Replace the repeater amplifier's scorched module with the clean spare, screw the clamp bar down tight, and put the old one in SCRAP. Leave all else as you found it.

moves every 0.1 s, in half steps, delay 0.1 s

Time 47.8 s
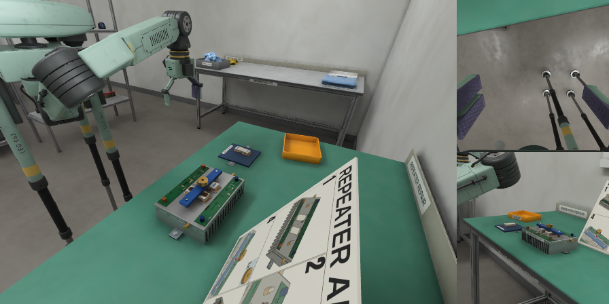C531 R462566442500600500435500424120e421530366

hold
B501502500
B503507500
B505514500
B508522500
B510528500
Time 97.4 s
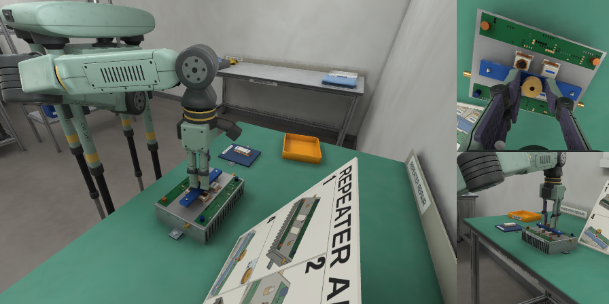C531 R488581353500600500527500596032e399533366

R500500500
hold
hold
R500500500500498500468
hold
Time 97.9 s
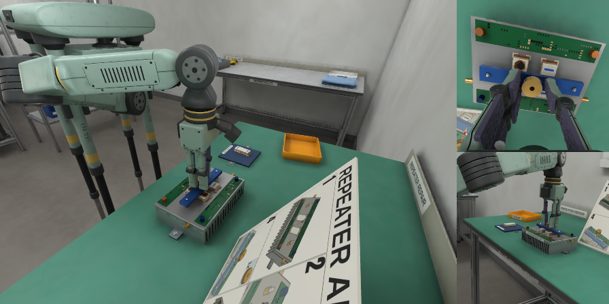C531 R488581353500600500533500594032e399533366

hold
hold
R500500500
hold
hold
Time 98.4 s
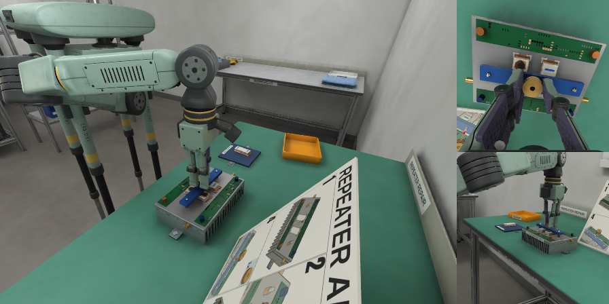C531 R488581352500600500533500595024e399533366

hold
R500500500500480500500
R500500500500444500500
R500500500500416500500
R500500500500404500500
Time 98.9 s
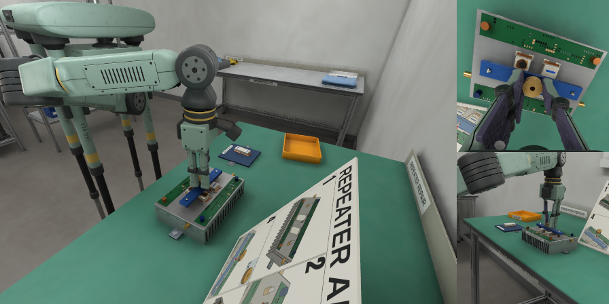C531 R488581352500600500516500599024e399535365

R500500500500404500500
R500500500500404500500
R500502500500404500500
R502500500500404500500
R502498500500422500500e502496500
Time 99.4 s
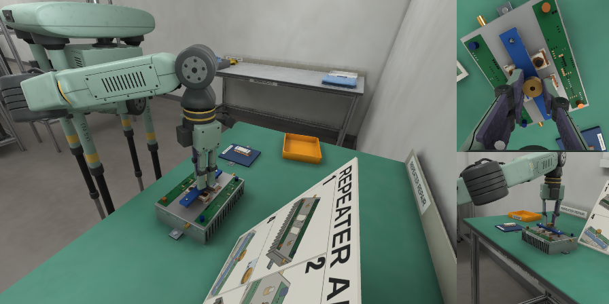C531 R488581352500600500435500576024e400541363

R500494500500460500500
R500492502e497478508
hold
hold
hold
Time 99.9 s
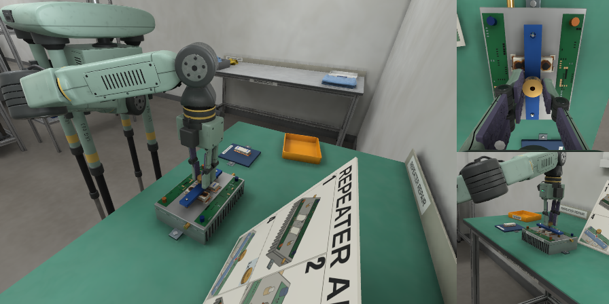C531 R488580352500600500413500549024e400539364

hold
hold
R500494500
R497486495
R482478473
R465474446
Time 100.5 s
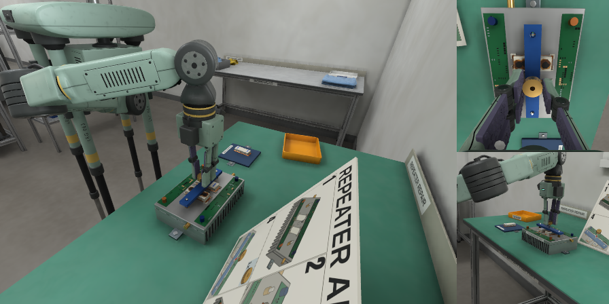C531 R488579352500600500413500549024e400538364

R448482424
R442492413
R440500410
R442504413
R444518415
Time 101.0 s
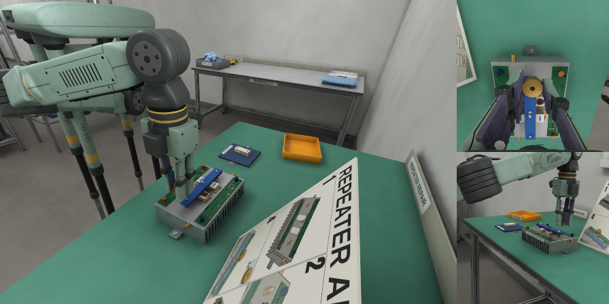C531 R475575333501600501413500549024e394539364

R450538426
R469568451
R487590480
R497590495
R498576500
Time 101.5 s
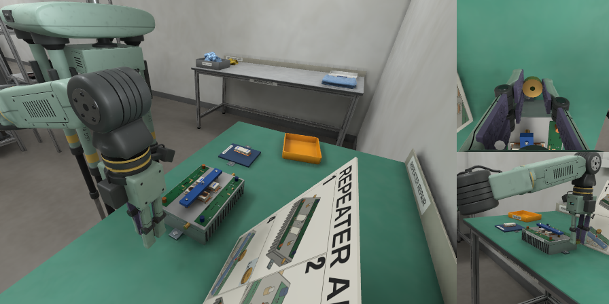C531 R465588318500600501413500549024e389547363

R500550500
R502526500
R500508500
hold
R500500500
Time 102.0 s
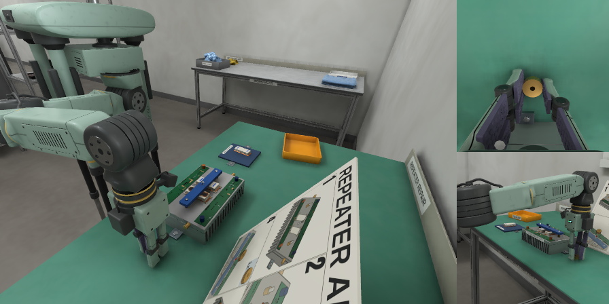C531 R465600318500600500413500549024e387552362

hold
R500500500500500500516
R500500500
hold
hold
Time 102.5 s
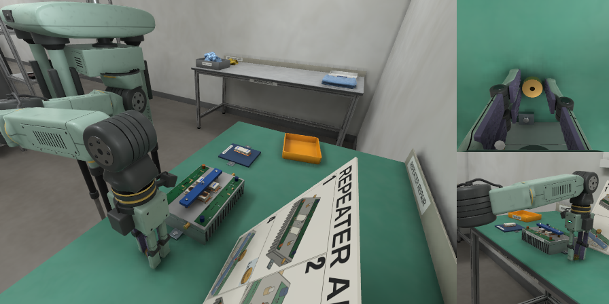C531 R465600318500600500413500549032e387552362

R500498500
R500482500
R500462500
R500434500
R502412502
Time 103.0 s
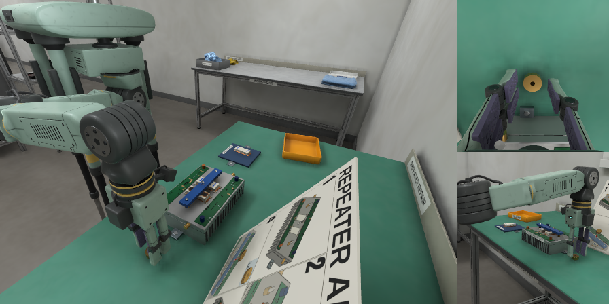C531 R465595318500600500413500549040e388551362

R512408518
R523420536
R540450558
R552480576
R558498587
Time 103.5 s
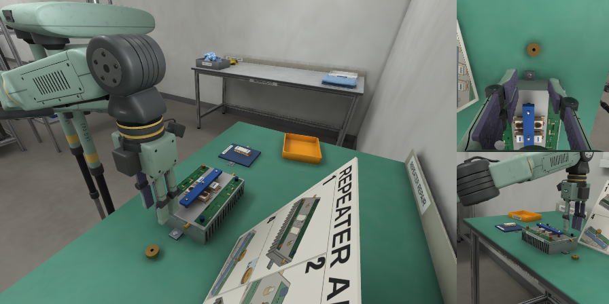C531 R471576327501600500413501549040e392540364

R560500590
R560502590
R556510585
R543528563
R525544536
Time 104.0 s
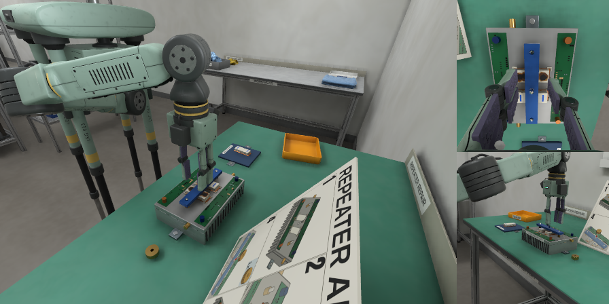C531 R484577348500600499413500549040e398538364

R510540516
R503526507
R500510500
hold
hold
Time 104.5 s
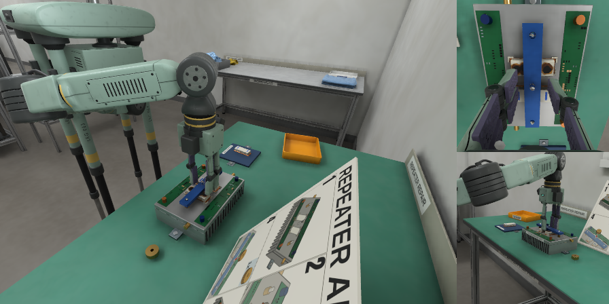C531 R488584353500600500413500549040e400541363

hold
R500500500500500500460
hold
hold
hold
hold
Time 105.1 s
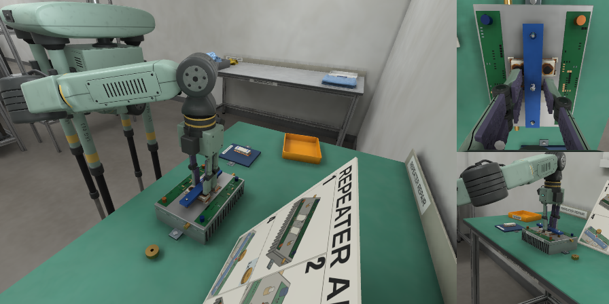C531 R488585352500600500413500549024e400541363

hold
hold
hold
hold
hold
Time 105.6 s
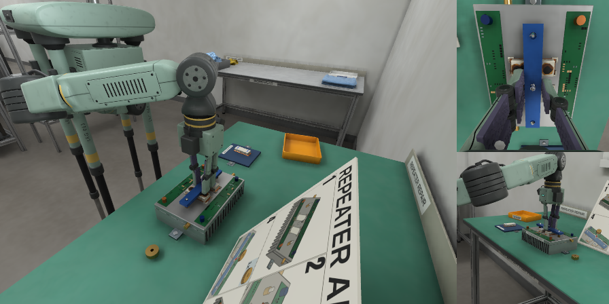C531 R488585352500600500413500549022e400541363

R500488500
R500466500
R484450510
R454450528
R425464542
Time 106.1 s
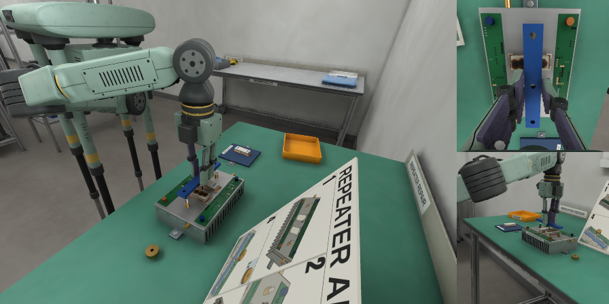C531 R487579353500600500413500549021e399539364

R410482552
R407506555
R409528554
R429558540
R463586521
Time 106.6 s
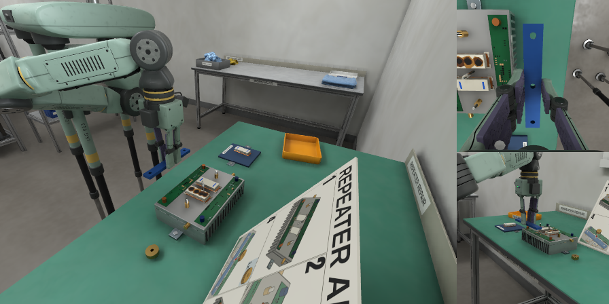C531 R463578367501600499413501549021e377538369

R487598508
R498588502
R500564500
R500538500
R500518500
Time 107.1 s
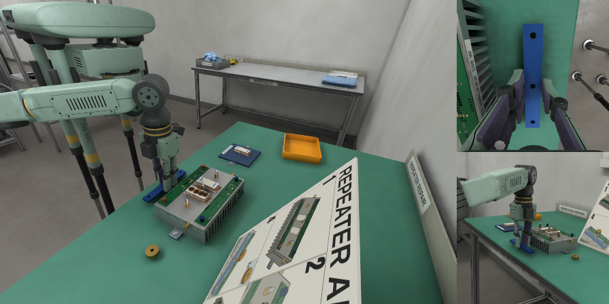C531 R460599368500600500413500549021e370549368

R500506500
hold
hold
R500500500500500500512
hold
hold
